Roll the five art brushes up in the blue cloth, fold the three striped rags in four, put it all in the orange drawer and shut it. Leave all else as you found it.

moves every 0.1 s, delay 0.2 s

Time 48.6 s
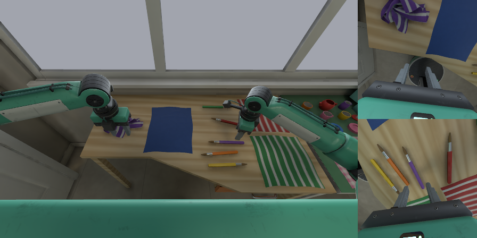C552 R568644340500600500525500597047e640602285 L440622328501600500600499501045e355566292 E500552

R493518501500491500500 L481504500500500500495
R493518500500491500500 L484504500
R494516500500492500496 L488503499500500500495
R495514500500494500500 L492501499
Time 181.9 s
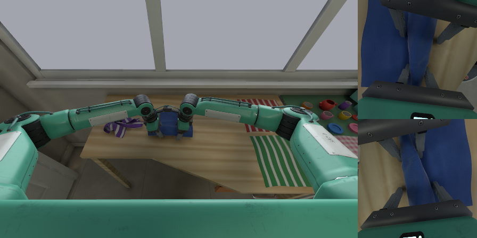C552 R498663355474597500499500600080e598598323 L477663356526597500502500400038e383595311 E500552

hold
R500499499500500500497
hold
hold
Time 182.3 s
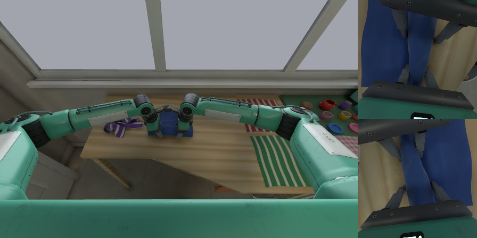C552 R499663355474597500499500600074e599598322 L477663356526597500502500400038e383595311 E500552

R500499499501500500497
hold
R501499499500500500500
hold
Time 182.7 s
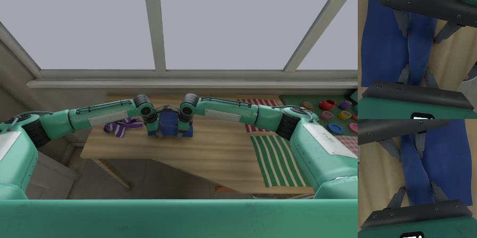C552 R498663355474597500499499600071e599598322 L477663356526597500502500400038e383595311 E500552

R501499499500500500497
hold
R500500499500500500496
hold
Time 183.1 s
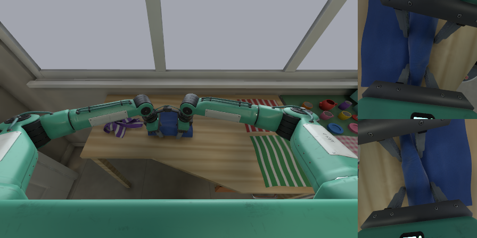C552 R499663355474597500499500600068e599598322 L477663356526597500502500400038e383595311 E500552

R500499499500500500497
hold
R500499499500500500497
hold
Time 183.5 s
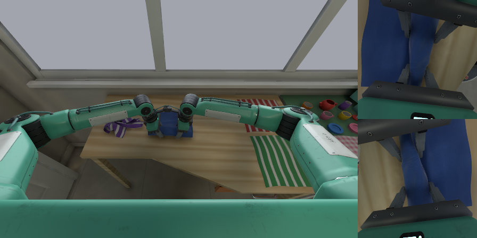C552 R499663355474597500499500600061e599598322 L477663356526597500502500400038e383595311 E500552

R500499499500500500497
hold
hold
hold
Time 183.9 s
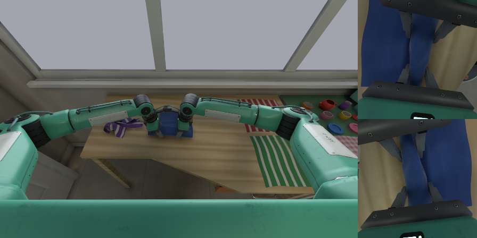C552 R499663355474597500499500600056e598598322 L477663356526597500502500400038e383595311 E500552

R501499499500500500497
hold
R500499499500500500497
hold
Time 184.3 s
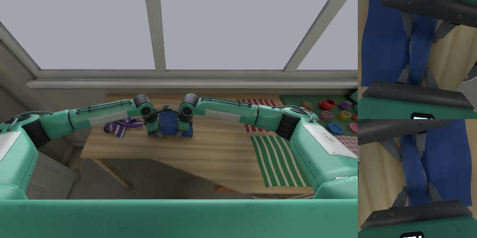C552 R499663355474597500499500600053e599598322 L477663356526597500502500400038e383595311 E500552

R500500499501500500497
hold
hold
hold
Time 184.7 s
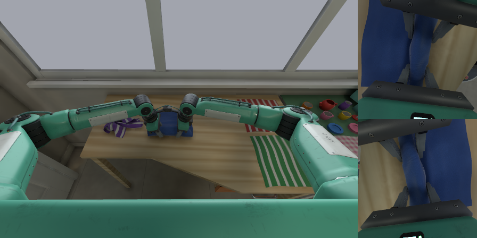C552 R499663355474597500499499600047e599598322 L477663356526597500502500400038e383595311 E500552

hold
hold
hold
hold
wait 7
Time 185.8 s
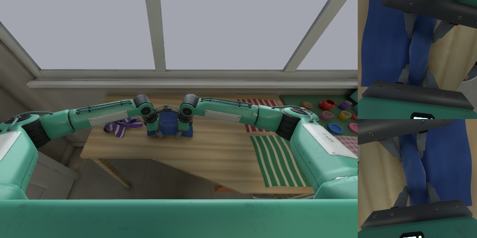C552 R499663355474597500499499600047e599598322 L477663356526597500502500400037e383595311 E500552

hold
hold
hold
hold
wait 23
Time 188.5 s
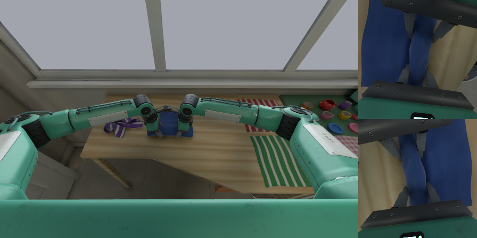C552 R499663355474597500499499600047e599598322 L477663356526597500502500400037e383595311 E500552

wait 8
R500499499500500500497
hold
R501499498500500500497
R501499499
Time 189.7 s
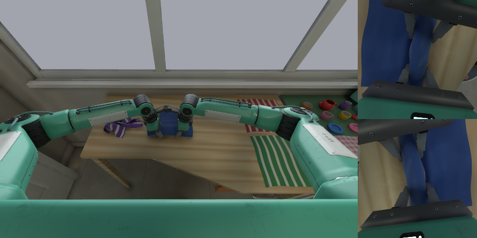C552 R498663355474597500499500600044e599598322 L477663356526597500502500400037e383595311 E500552

R500499499500500500497
R500499499
R500499499500500500497
hold
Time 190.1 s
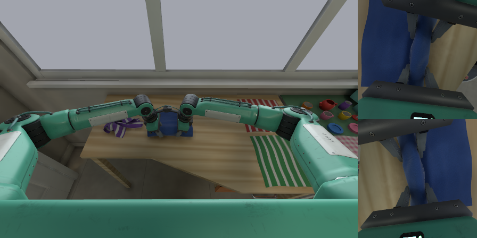C552 R499663355474597500499500600039e599598322 L477663356526597500502500400037e383595311 E500552

R500499499500500500497 L501499499500500500497
hold
R501499499500500501497 L500499499500500500497
hold
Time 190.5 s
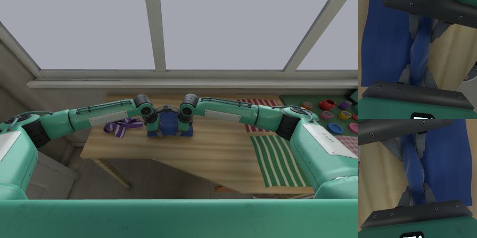C552 R498663355474597500499500600033e599598322 L478663356526596500502500400034e383595311 E500552

R501500499500500500500
hold
R500499499500500500497 L500499499500500500497
R500499499
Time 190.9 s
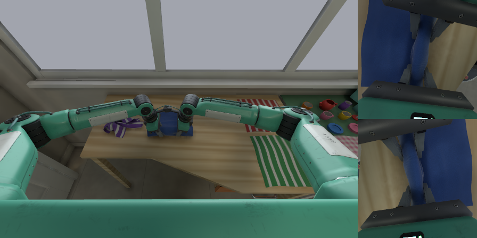C552 R499663355474597500499500600030e599598322 L477663356526596500502500400029e383595311 E500552

R500499499500500500497 L501499499500500500497
hold
L501499499500500500497
hold
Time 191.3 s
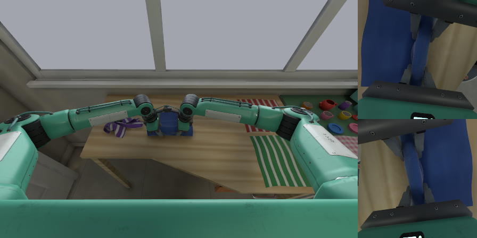C552 R499663355474597500498500600030e599598322 L478663356526596500502499400029e383595311 E500552

hold
hold
R500499499498500500500 L500499499499500500500
R500499498496500500500 L500499499497500500497
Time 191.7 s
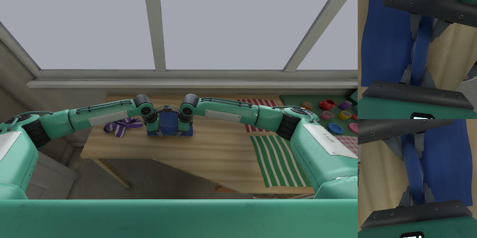C552 R499663355474597500498500600030e599598322 L478662356526596500502499400029e383595311 E500552

R500499498495501500500 L500500500494500500500
R500499498494501500500 L501500500493500500500
R500500499492500500500 L501499499492500500500
R500500499491500500500 L500499499492500500500
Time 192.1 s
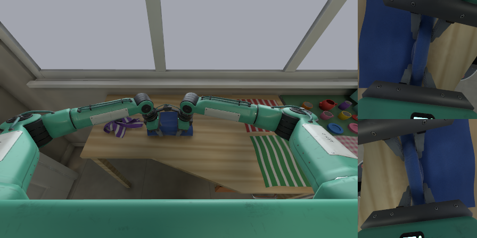C552 R499663355474596493499507600030e598598323 L478663356526596493502492400028e385595312 E500552

R500500499494500500500 L500500499494500500500
hold
hold
R500500499499500500500
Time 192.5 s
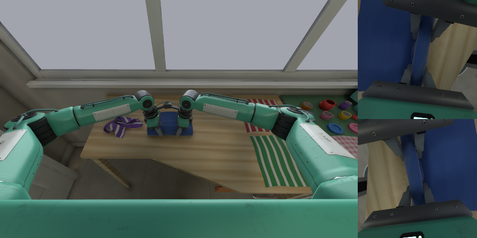C552 R499662355474595485499515599030e596599323 L477662356527595485502484401028e386595313 E500552

R500499499496500500500 L501499499496500500500
R500499499492500500500 L501499500492500500500
R500499499490500500500 L501499500490500500500
R500499499489500500500 L500499500489500500497
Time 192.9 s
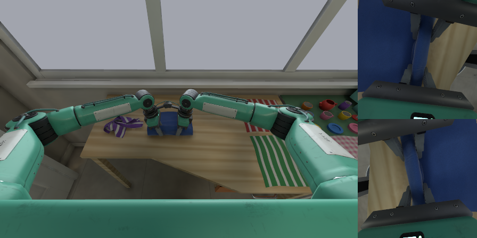C552 R499662355474594480499521598030e594599324 L478662356527594480502479402028e388596314 E500552

R500500499488500500500 L500500500488500500500
R500500498488500500497 L500500500487500500497
R500500498487500500500 L500500500487500500497
R500500498487500500497 L500501500488499500500
